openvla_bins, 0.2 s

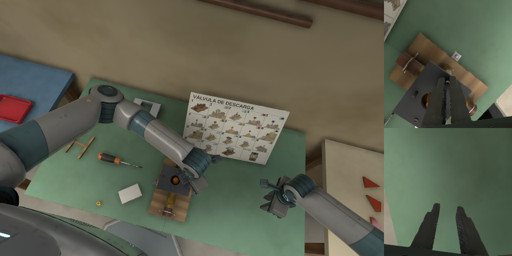R 287 292 885, -9 45 89, 48 -77 43, 31. L -14 216 896, -10 44 89, 54 78 -32, 8. Base. Camera 1037, 10 -44 -89

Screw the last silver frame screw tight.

128 128 128 128 128 128 61 128 128 128 118 165 203 1 128 128 128
